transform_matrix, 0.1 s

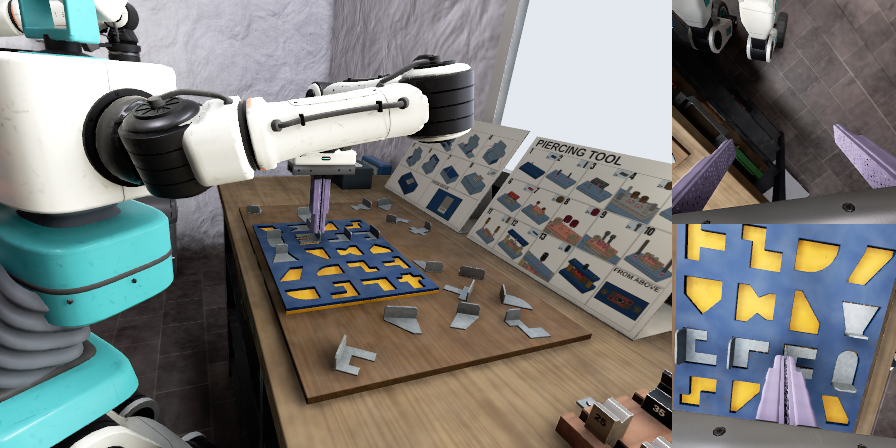R 406 -217 51, 0 0 -100, -77 64 0, 1. L 331 275 182, 0 1 -100, -31 95 0, 128. Base. Camera -229 -604 350, 82 44 -36, 50 -86 8
right matrix: -0.637 -0.771 -0.001 0.406 -0.771 0.637 0.001 -0.217 0.000 0.001 -1.000 0.051; gripper: 0.001
left matrix: -0.950 -0.313 0.003 0.331 -0.313 0.950 0.005 0.275 -0.005 0.004 -1.000 0.182; gripper: 0.128
base: 0.000 0.000 0.000

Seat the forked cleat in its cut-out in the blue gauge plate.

right matrix: -0.639 -0.769 0.000 0.406 -0.769 0.639 0.001 -0.217 0.000 0.001 -1.000 0.046; gripper: 0.000
